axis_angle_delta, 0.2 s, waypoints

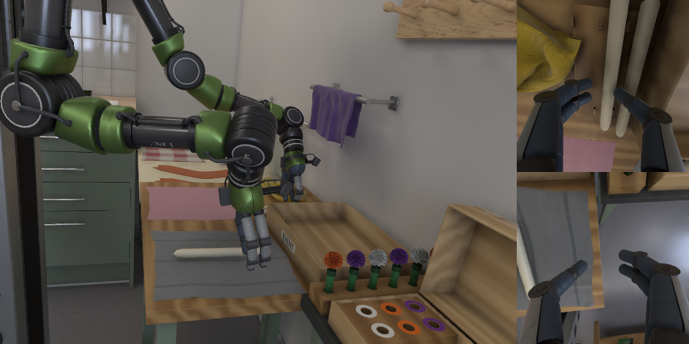R 377 -271 105, 17 -7 -98, 8 -99 9, 45, tips 0 -31 146, 12 31 146, -12 31 146. L 610 183 41, 7 -1 -100, 5 -100 1, 30, tips 0 24 146, 12 -23 147, -12 -23 147. Camera 199 -919 455, 25 93 -28, 97 -23 10

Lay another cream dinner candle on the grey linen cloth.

right position: 0.0 0.0 0.0; gripper: 4.5; thumb: 0.0 0.0 0.0; index: 0.0 0.0 0.0; middle: 0.0 0.0 0.0
left position: 0.1 0.0 -0.1; rotation: 0.17 -0.98 0.06 0.2; gripper: 3.1; thumb: 0.0 0.0 0.0; index: 0.0 0.0 0.0; middle: 0.0 0.0 0.0
